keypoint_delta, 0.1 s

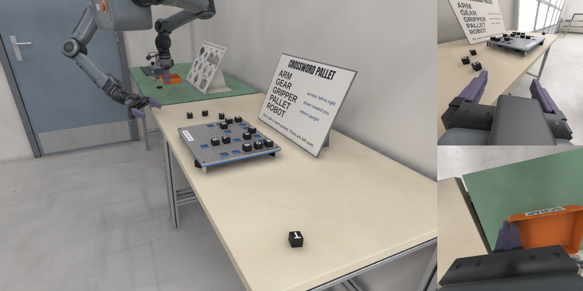R -305 380 1615, 0 100 0, -37 0 93, 2. L -323 430 1242, 82 18 -54, -57 18 -80, 94. Base. Camera 1324, -1 45 89, 100 2 0

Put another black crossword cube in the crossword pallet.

R500500500498500504502500496 B500497493
